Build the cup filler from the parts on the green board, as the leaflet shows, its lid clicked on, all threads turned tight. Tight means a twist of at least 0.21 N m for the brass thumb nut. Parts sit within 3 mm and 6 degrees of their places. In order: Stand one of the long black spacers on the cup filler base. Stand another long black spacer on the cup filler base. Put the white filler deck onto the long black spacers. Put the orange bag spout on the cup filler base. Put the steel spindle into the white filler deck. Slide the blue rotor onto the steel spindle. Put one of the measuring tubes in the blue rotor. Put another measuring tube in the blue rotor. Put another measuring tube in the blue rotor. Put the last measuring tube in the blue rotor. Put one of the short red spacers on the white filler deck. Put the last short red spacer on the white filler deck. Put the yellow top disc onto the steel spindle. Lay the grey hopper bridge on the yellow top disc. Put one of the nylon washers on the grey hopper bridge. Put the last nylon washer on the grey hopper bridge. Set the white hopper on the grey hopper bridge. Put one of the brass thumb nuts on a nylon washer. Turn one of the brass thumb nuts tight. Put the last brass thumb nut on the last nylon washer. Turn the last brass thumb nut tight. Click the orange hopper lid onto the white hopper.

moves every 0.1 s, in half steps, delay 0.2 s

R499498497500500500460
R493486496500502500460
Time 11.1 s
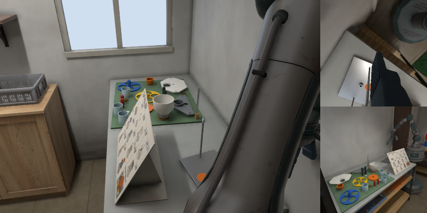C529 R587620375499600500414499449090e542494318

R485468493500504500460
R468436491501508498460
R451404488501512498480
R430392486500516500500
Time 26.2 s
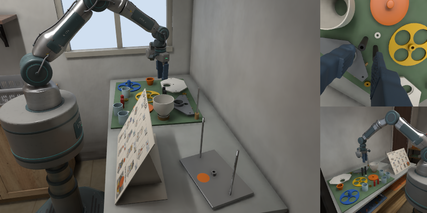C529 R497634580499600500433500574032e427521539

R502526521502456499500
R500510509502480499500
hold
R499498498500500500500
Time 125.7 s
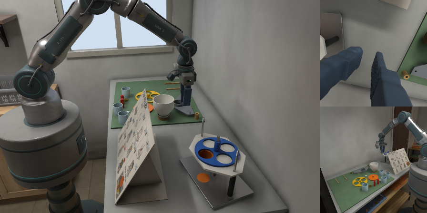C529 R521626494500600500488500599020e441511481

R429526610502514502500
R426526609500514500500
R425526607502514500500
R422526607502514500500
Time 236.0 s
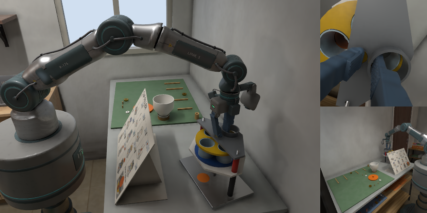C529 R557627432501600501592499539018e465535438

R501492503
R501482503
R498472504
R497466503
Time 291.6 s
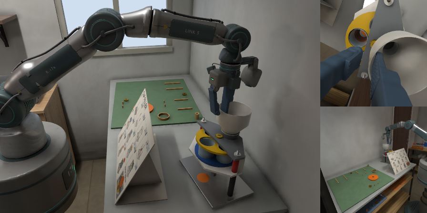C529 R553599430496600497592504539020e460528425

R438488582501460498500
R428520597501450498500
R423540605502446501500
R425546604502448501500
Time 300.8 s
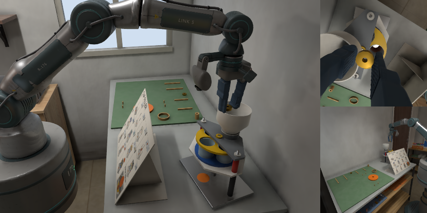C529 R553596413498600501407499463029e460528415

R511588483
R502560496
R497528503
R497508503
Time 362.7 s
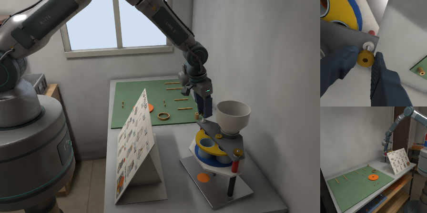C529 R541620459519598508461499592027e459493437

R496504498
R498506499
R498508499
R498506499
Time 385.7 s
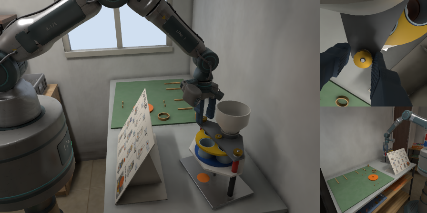C529 R538626452500600500429500429039e465502436

R511498495500386500500
R508498497499428498500
R502496500500474498500
R498496500
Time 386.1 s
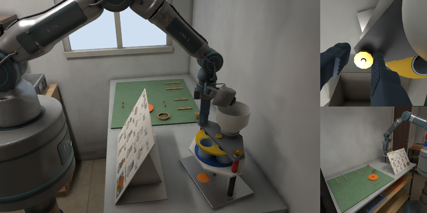C529 R541627451499600500496500400039e466504436

hold
R498498500500500500485
hold
R498498504
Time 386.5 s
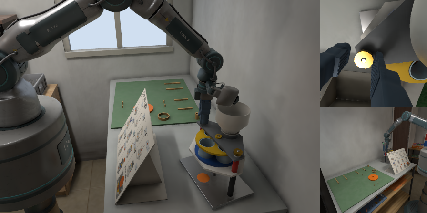C529 R541626451499600500498500400038e466504436

hold
R498496502500508500500
R492496502500546498494
R488496504500588498500
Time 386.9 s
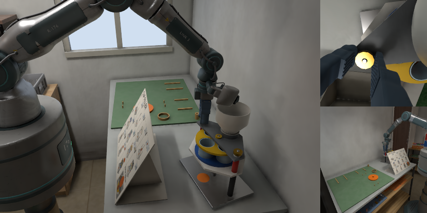C529 R541626452499600500496500400029e466504436

R485496506502610500500
R486496509503614501500
R488496512501614502500
R490498513500612500500
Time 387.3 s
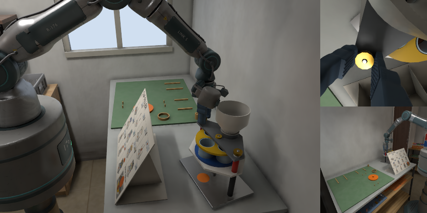C529 R539626452500600500431500428028e465502436

R494498513500612500500
R497498514502612501500
R499498514502612500500
R502498514502612500500
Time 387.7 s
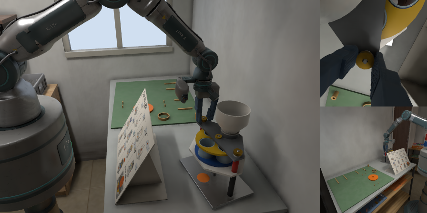C529 R538626455500600499400500501027e465502438

R505498513502612500500
R508498512502612499500
R509498508502612499500
R510498506501612498500
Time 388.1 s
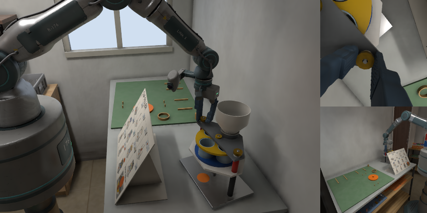C529 R539627457499600499433500574027e465504439

R511498504501612498500
R513498500501612496500
R512498497500614496500
R511498495502614498500
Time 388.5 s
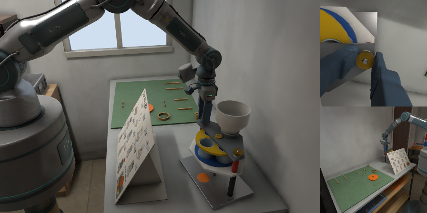C529 R541627459499600500509501600027e466506440

R510498492501612497500
R508498491501612497500
R506498486500612497500
R504498485501612498500
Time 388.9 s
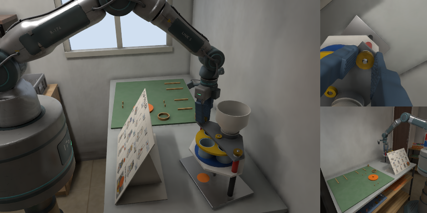C529 R544627457499600500580501560027e467508439

R500498485501612498500
R497498485498612500500
R494498486498612500500
R491498485498612500500
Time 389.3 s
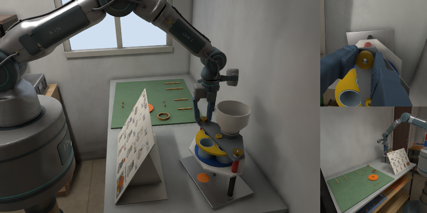C529 R545627455499600501598501482027e468507437

R488498487500612500500
R488498489500606500512
R490498493499568501500
hold
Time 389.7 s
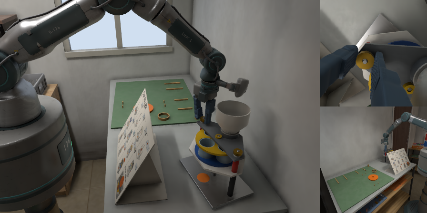C529 R543627452500600501555501417029e467506436

hold
R499498502500492500500
R505496503500454500500
R512496504500412500500
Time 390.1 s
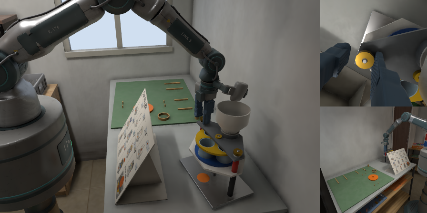C529 R543627452499600500547501412039e467506436

R510498507500388500500
R508498511501386499500
R502496515502386499500
R499496515500386500500
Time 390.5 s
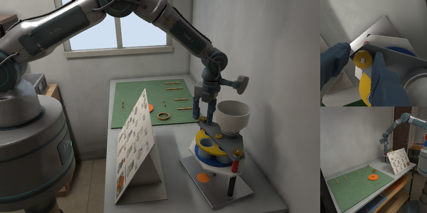C529 R545627454499600500594501465039e468508437

R496498517500386500500
R493498516500386500500
R488498513500386500500
R486496510500386500500
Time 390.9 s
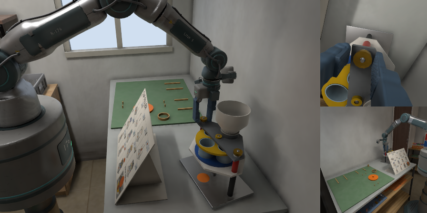C529 R545627457499600500589501546039e468508439

R484496510502386501500
R482498507501388502500
R481498503500388500500
R481498499500386500500
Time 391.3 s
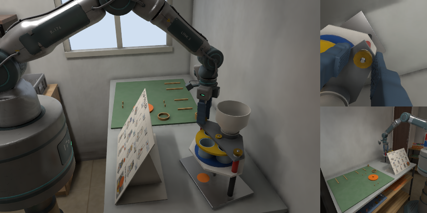C529 R542627459500600500525500597039e467506440

R480496495500386502500
R483496493500386502500
R485496490500386500500
R486498486500386500500
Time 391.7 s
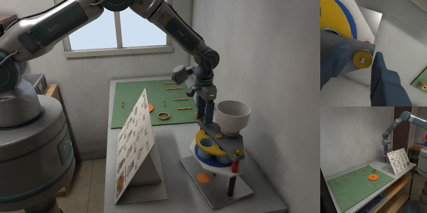C529 R539627459500600500445499584039e465504440

R489498483499386501500
R492498484497386499500
R496498482499388498500
R499496482500388500500
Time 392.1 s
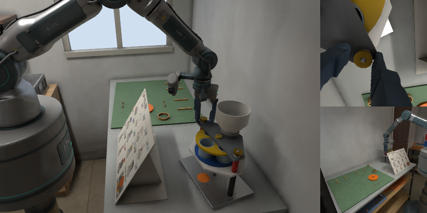C529 R537627456499600500401499515039e464502438

R503496482498386500500
R506498485498386499500
R511498488498386499500
R510498490500394500500
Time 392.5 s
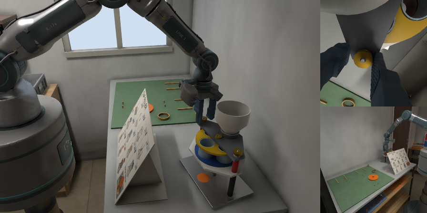C529 R538627453499600500422500437039e465502436

R506498495500432500500
hold
hold
hold
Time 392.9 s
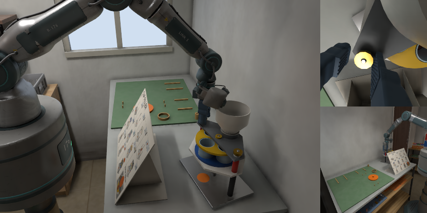C529 R540627451499600500463500407039e466503436

hold
R498496501500500500461
R499496503
R499498503
R496498501500508500500
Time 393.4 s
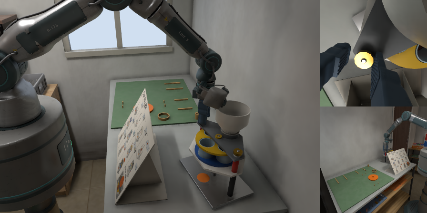C529 R540627452499600500463500407039e466503436

R493498505501546497500
R490498506501588497500
R490498510502612499500
R489498512501616502500
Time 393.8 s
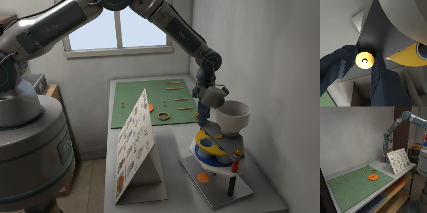C529 R539627452500600500443500418028e465503437

R493498512502616501500
R496498514502614501500
R499498514502614500500
R502498514502614500500
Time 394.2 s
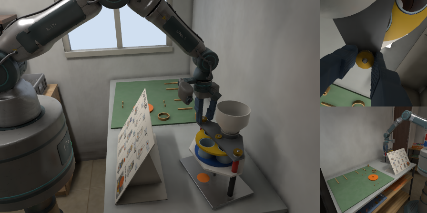C529 R538627455500600500401500488028e465502438

R504498511502616500500
R507498510502616499500
R510498507502614499500
R512498505501614499500
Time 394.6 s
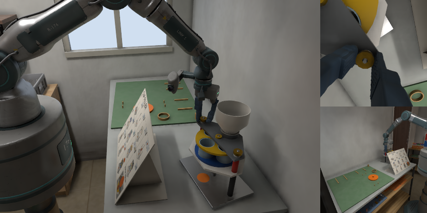C529 R539627457499600500425500566028e465504439

R512498503501614498500
R513498500501616498500
R512498497500616498500
R511498493500614498500
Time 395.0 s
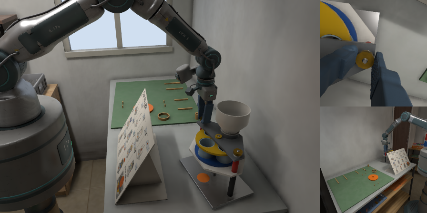C529 R541627459499600500499500600028e466506440

R510498491499614498500
R507498489499614498500
R505498487499614499500
R502498487501610498500
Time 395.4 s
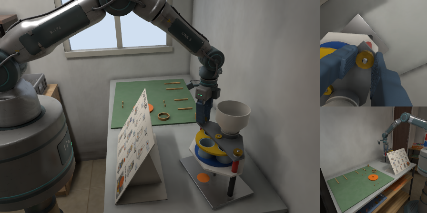C529 R544627458499600500574501567028e468508439

R500498489501584498500
R498498491498554500500
R497498494498538500500
R496498494500536500500
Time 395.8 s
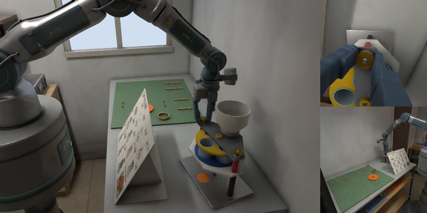C529 R545627455499600501600501504028e468508438

R496498494500536500500
R495498495500536500500
R495498495500536500500
R495498495500536500500
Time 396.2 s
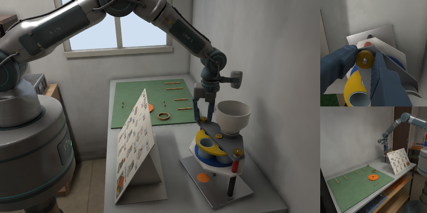C529 R545627454499600500597501477028e468507437

R494498496500536500500
R496498495500536500500
R496498496500536500500
R495498496500536500500
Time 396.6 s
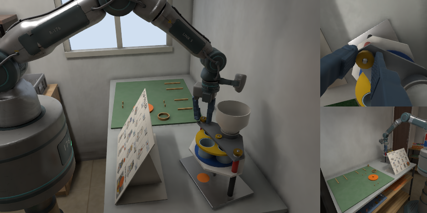C529 R544627454500600501588501452028e468507437

R495498496500536500500
R495498496500536500500
R495498497500536500500
R494498497500536500500
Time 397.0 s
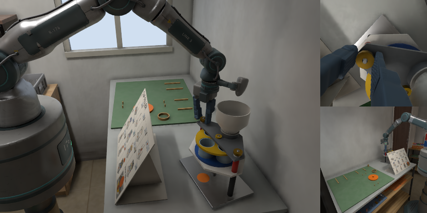C529 R544627453500600500572500431028e467506436

R494498498500536500500
R494498498500534500500
R497498501500492500500
R499498502500480500500
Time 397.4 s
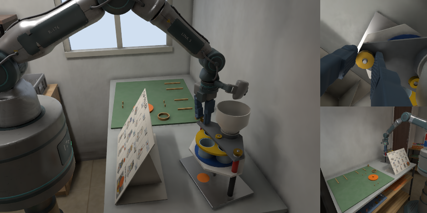C529 R543627452500600500552500415028e467506436

hold
hold
hold
R497496500502508501500
